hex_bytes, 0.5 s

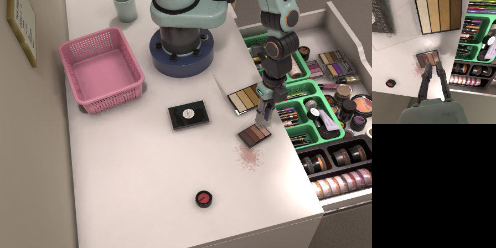R 115 740 550, -10 99 -6, 84 11 52, 10. Camera 799, -6 81 59, 100 8 0

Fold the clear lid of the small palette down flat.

7FE83685671E80D7FED97
